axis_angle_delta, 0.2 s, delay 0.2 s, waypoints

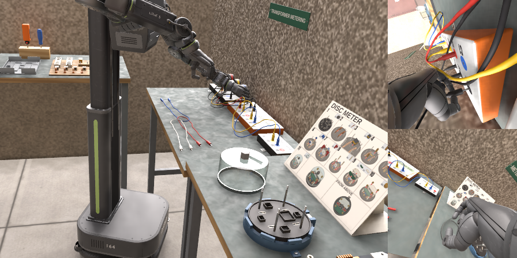R 396 -342 352, 0 0 -100, 98 17 0, 12, tips 14 22 91, 14 57 92, 5 37 62, -8 34 55, -18 33 50. L 589 371 70, 87 26 -42, -32 94 -9, 1, tips 14 -29 90, 17 -48 92, 5 -38 53, -8 -36 47, -18 -35 43. Base. Camera 539 -1632 731, -11 91 -40, 98 16 8

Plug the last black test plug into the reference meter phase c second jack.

right position: 0.0 0.0 0.0; rotation: -0.84 0.47 0.26 0.5; gripper: 1.2; thumb: 0.0 -0.1 0.0; index: 0.1 0.0 0.0; middle: 0.0 0.0 0.0; ring: 0.0 0.0 0.0; little: 0.0 0.0 0.0
left position: 0.0 0.0 -0.6; rotation: -0.97 -0.24 0.00 1.6; gripper: 0.0; thumb: 0.1 -0.8 -0.3; index: 0.0 1.0 -0.5; middle: 0.0 0.0 0.1; ring: 0.0 0.1 0.0; little: 0.0 0.0 0.0
base: 0.0 0.0 0.0
